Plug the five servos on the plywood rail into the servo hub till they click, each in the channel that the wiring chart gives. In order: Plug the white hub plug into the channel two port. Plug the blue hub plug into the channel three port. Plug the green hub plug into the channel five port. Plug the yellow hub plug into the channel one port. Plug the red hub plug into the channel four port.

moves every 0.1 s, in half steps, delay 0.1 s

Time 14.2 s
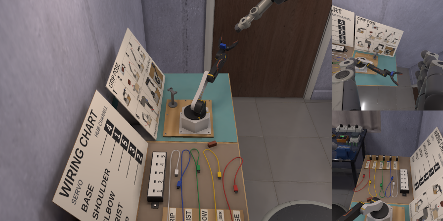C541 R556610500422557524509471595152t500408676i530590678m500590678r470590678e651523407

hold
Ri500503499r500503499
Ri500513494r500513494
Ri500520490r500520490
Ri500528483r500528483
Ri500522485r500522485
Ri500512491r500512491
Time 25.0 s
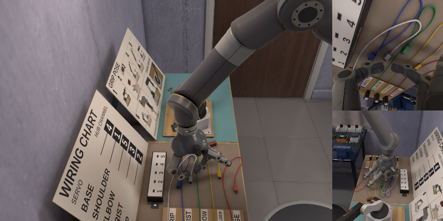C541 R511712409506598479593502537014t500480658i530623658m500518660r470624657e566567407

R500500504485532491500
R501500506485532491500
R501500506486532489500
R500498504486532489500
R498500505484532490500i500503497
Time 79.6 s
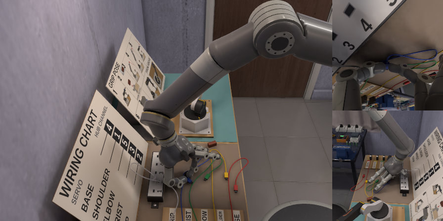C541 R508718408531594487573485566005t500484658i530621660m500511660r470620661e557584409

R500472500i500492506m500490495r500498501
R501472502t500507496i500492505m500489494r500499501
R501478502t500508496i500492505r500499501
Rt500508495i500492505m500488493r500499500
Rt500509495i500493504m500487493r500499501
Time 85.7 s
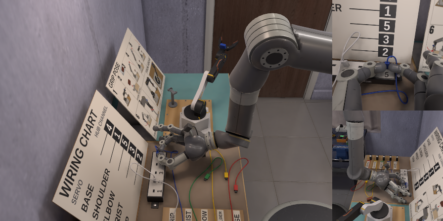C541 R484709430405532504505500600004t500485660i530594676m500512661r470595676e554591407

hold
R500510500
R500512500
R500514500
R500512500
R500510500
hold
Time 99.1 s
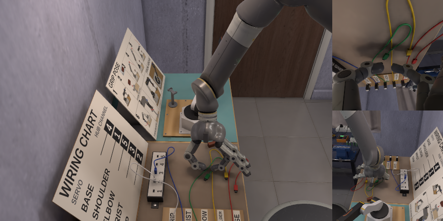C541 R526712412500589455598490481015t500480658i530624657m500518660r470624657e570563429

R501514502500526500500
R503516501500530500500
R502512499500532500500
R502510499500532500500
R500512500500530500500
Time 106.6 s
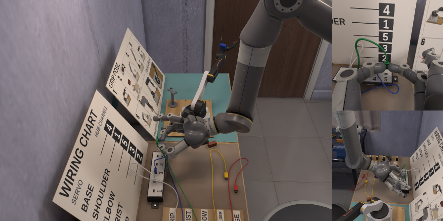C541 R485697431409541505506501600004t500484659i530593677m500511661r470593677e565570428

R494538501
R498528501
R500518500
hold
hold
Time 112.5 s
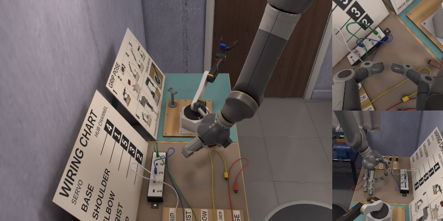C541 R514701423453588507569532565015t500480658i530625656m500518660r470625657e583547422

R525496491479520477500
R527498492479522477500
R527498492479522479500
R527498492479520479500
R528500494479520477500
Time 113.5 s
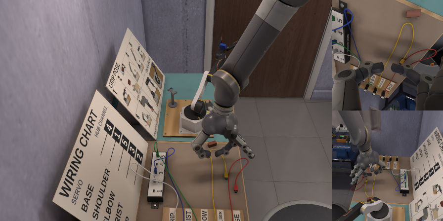C541 R530701417489597480597515519015t500480658i530625656m500518660r470625657e583547420

R530518493477522478500
R527522492478522479500
R527528492478522479500
R524534494480520480500
R520534495484514485500
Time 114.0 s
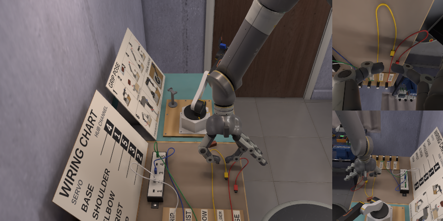C541 R539707414502592461600496496015t500480658i530625656m500518660r470625657e576555428

R515530495490508492500
R509516496
R504504498
hold
hold
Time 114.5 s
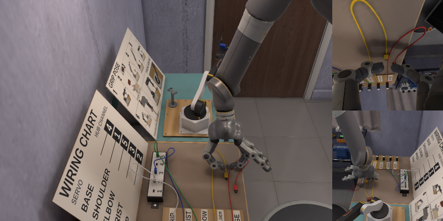C541 R541712413505589455599490491015t500480658i530625656m500518660r470625657e574559431

R500518496500502500500
R500534491
R501534493500502500500
R499526498
R496514500
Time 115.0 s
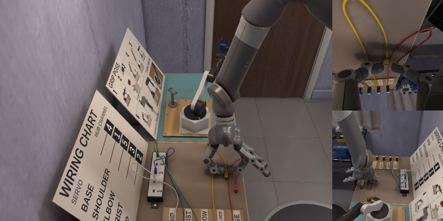C541 R541718412505589455599490490015t500480658i530625656m500518660r470625657e570564432

R487504501
R485500500
R487496501
R495482504
R502466505
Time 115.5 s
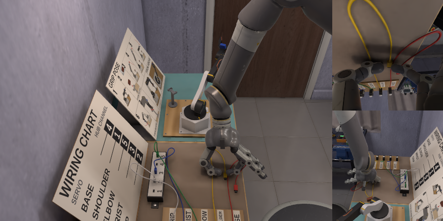C541 R538719412505589455599490490015t500480658i530625656m500518660r470625657e570564431

R508466507
R508474507
R504486505
hold
hold
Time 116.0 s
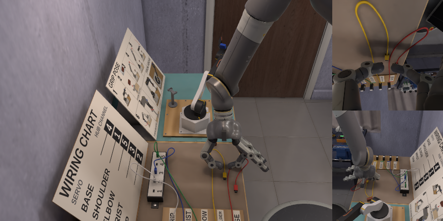C541 R540712414504589455599490490015t500480658i530625656m500518660r470625657e573559430

hold
R500516500500504500500
R500530500500506500500
R500534500500506500500
R500528500
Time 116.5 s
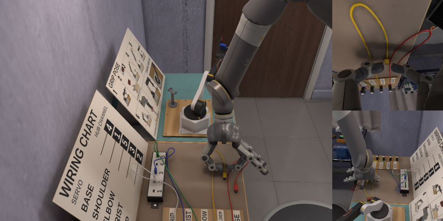C541 R540717413503589455599490486015t500480658i530625656m500518660r470625657e571563432

R500522500500502500500
R500516500
R500510500
Rt500503501m500496500
Rm500495500
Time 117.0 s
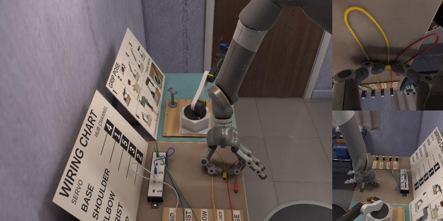C541 R539720413502589455598490485013t500481656i530625656m500517660r470625657e569565433

hold
Rt500503501m500495500
Rm500495500
Rt500500501i500499501m500496498
Rt500501499i500496503m500494497r500497503
R504498500i500494505r500495504e504498505
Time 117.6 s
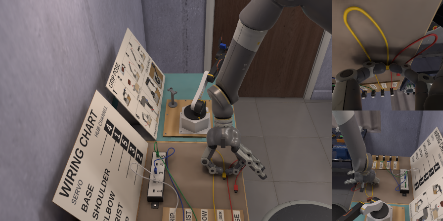C541 R539720413502589455598490485006t500484657i530625657m500514660r470625657e569565433

R506490499t500502500i500494505e508490503
R504480500e510484498
R502474499t500503499i500495504m500495498r500495504e512478492
R500470500t500504498i500493505m500494497r500493505e515476489
R500470500i500492506m500493497r500492506e517476488
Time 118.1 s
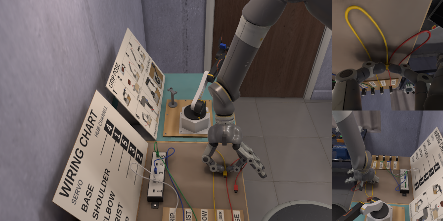C541 R540716413502589455598490485005t500483657i530617663m500512659r470618663e573561432

R500480500t500505497i500492505m500492496r500492505e510486493
Ri500492505r500492505e504496498
Rt500506497i500493504m500491495r500492505
Rt500507497i500492504m500490495r500493504
R498496501503498501500i500493504m500489494r500492504
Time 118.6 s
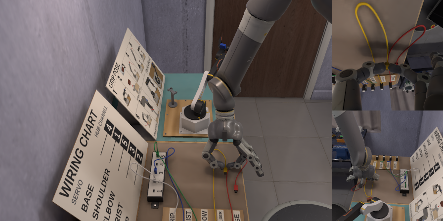C541 R540712413503589455598490485005t500483658i530605671m500512660r470605671e574559431

R487486501510492507500t500508496i500493504r500493504
R475478503517484514500i500495503m500488494r500494503
R472474502523478516500
R473476503524478515500i500497501m500487492r500497501
R475480503523480518500t500510495m500485491
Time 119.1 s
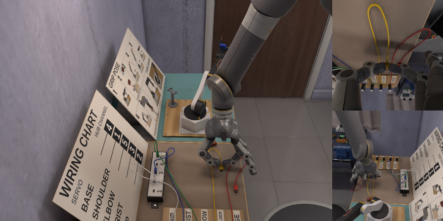C541 R535708414498595468600501498004t500484658i530597676m500512660r470597675e578553422

R475482503523480518500t500510494i500499500m500484490
R474484505525478517500t500511494i500502499m500483490r500502499
R476486504525478517500t500512493i500504498m500482489r500503499
R476488504523480518500i500505498r500504498
R474490505524480520500i500504498m500481488r500504498
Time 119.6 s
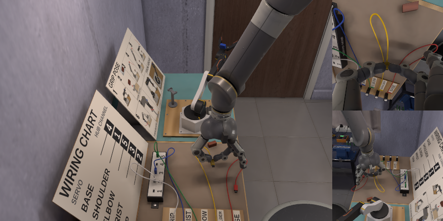C541 R528703416487598488597515520004t500484658i530597675m500512660r470597675e582548412

R474492505524480520500t500513492m500480487
R476494504523480518500m500479487
R476494506523480518500
R476496506524480520500t500514491i500499500m500478485r500499501
R476498504522480521500
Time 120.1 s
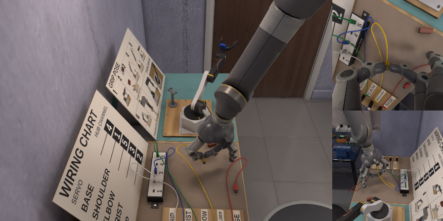C541 R520701418470595506587525543004t500484658i530600673m500512660r470600673e584547406

R476498504522480521500t500515490i500498501m500477484r500498501
R477498508524480520500
R476498506522480521500t500516490i500498502m500476483r500497501
R476498504522480521500
R475498507522480521500t500516489i500497501m500475482r500497501
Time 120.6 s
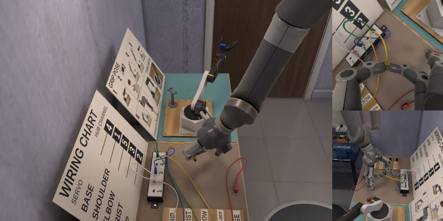C541 R513700420450585517571528565004t500484659i530598675m500512660r470597675e581549403

R474498505522478521500e479520483
R476498504520478520500e477524484
R476498506520478520500e475526489
R475498509521480521500e473530493
R473498508521478521500
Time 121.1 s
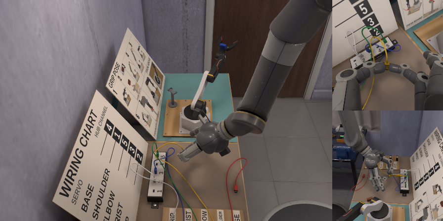C541 R505699422432570521550524583004t500484659i530595676m500512660r470595676e575556400

R472498506522478521500
R470498507521478521500
R470498507520478520500
R468500508520478520500
R466502507521478521500
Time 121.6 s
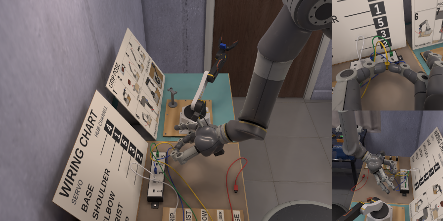C541 R497698423416552517527513595004t500484659i530595676m500512660r470595676e567566400

R463506506520478520500
R461510507519478518500e470554501
R460514505515486513500
R461518502507494506500
R473522499501498502500t500515490i500499501m500477484r500499501
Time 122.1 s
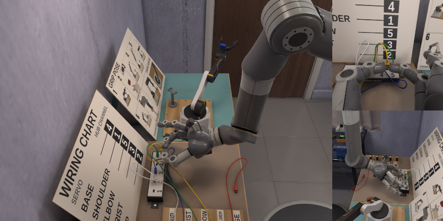C541 R486701425408537509509499600004t500484659i530595675m500512660r470595676e560579400

R489526496t500513492i500498501m500480488r500498501
R499520487m500481488
R501510482t500509495i500497501m500486492r500497501
R502504486i500499501m500487493r500499501
hold
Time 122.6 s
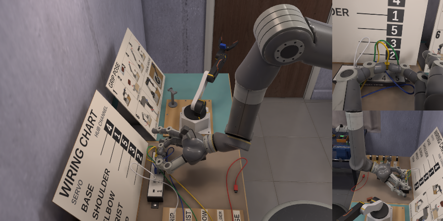C541 R483705422407537508509499600004t500484659i530593676m500512661r470593677e558583399

R500500500i500501500r500501500
hold
hold
hold
R512500497501500502500
R524500494501502502500
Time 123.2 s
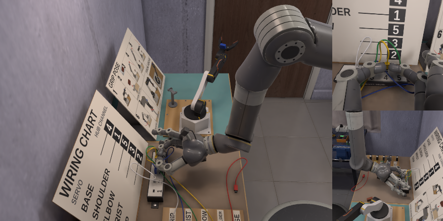C541 R483705422407537508509499600004t500484659i530593677m500512661r470593677e558583399

R531500490502502504500
R533498490502502504500e500506489
R532500492t500509494i500501499m500485491r500501499e500506489
R525500493501502502500
Rt500509495m500486492
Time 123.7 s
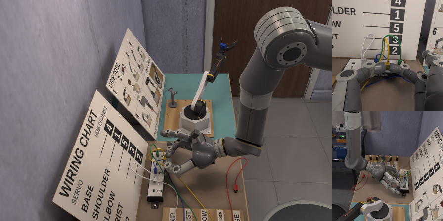C541 R492705419407535510510498599004t500484659i530594677m500512661r470593677e558583397

hold
R487502510
R471502519
R462502522
R461502515
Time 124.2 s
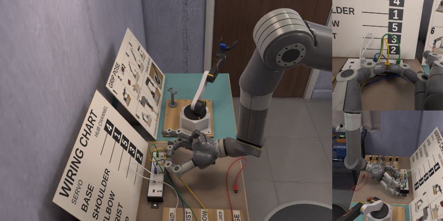C541 R489706422407534511511498599004t500484659i530594676m500512661r470594676e557585399

R471500500m500485491
R486500489m500486492e501502488
R495500489e501502488
Re500502496
hold
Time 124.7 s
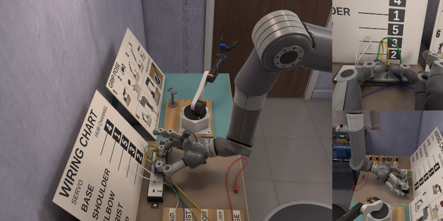C541 R483706421407534511511498599004t500484659i530594676m500512661r470594676e557585398

hold
hold
R510498498
R518498496
R520502495
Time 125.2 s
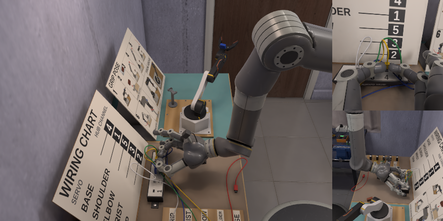C541 R485706421407534511511498599004t500484659i530594676m500512661r470594676e557585398

R518506496
R510506498
R502504499
R492502501
R483502506
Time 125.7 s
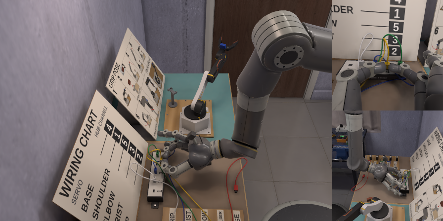C541 R487707420407534511511498599004t500484659i530594676m500512661r470594676e557585398

R481502506
R485500505e500502496
R492498501
hold
hold
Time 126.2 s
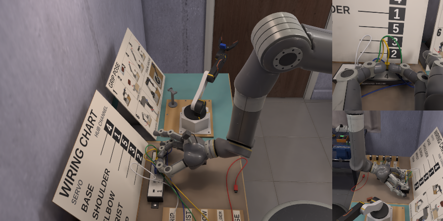C541 R483707421407534511511498599004t500484659i530594676m500512661r470594676e557586398

hold
R500502500500502500500
R500504500501504502500
R500504500
R500504500
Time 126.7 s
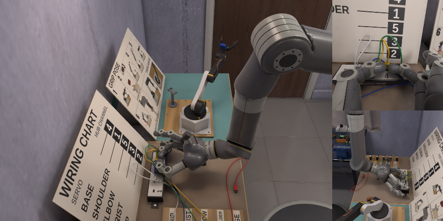C541 R483708421407534512513498599004t500484659i530594676m500512661r470594676e557587397

R500504500
R500506500
hold
Rt500510494m500485491
Rt500511493m500483490
Rt500513492m500480488
Rt500515490m500477485
R500506500t500516489m500475483
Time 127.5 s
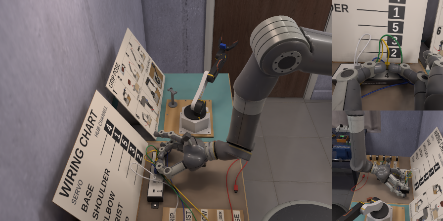C541 R483708421407533512513498599004t500484659i530594676m500512661r470594676e556588397

R500508500t500517489m500474482
R500510500
R500512500
R501514502
R501514502
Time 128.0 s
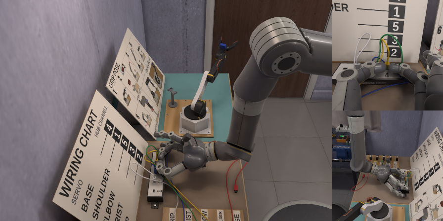C541 R483709421406533512512498599004t500485659i530594676m500512661r470594676e556589398

hold
hold
R500514500
R500516500
R500514500
hold
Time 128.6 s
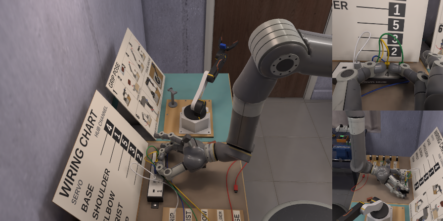C541 R483710421406533512512498599004t500485659i530594676m500512661r470594676e555590398

hold
R501506502
R501502502r500501500
Rt500512491i500508496m500481487r500508496
Rt500503497i500517491m500495495r500517491
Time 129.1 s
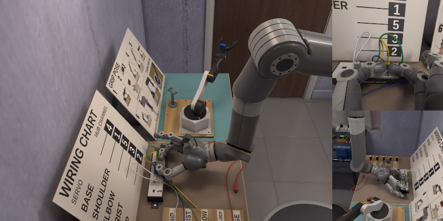C541 R483710421407534512513498599004t500484659i530594676m500512661r470595676e556589398

Rt500496499i500522487m500505499r500522487
Rt500495499i500517489m500507499r500517489
Ri500513490m500508500r500514490
Rt500496500i500509493m500504501r500509492
Rt500497500m500501500
